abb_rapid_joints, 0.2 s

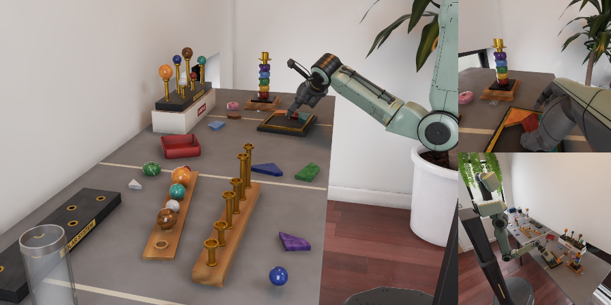R joints 30 -8 123 -37 -77 86, 425 -329 47, 47 -26 -84, -34 -93 10, 41, tips 19 14 149, 19 94 150, 8 54 76, -13 52 68. Torso joints 655. Base. Camera 431 1057 452, 14 -91 -38, -99 -16 0
MoveAbsJ [29.6,-8.5,123.0,-37.1,-77.3,86.0], vmax, fine, tool0;
g_MoveTo 41.0;
Set_thumb [19.4,14.1,148.9];
Set_index [19.5,94.1,150.0];
Set_middle [8.3,54.4,75.7];
Set_ring [-13.5,52.2,67.7];
Set_torso [654.9];
Set_base [0.0,0.0,0.0];

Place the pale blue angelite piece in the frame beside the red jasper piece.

MoveAbsJ [29.5,-8.2,123.8,-37.0,-78.1,85.4], vmax, fine, tool0;
g_MoveTo 38.3;
Set_thumb [19.6,16.4,148.8];
Set_index [19.5,95.1,150.0];
Set_middle [8.3,53.4,82.7];
Set_ring [-13.5,51.2,73.7];
Set_base [0.1,0.0,0.0];
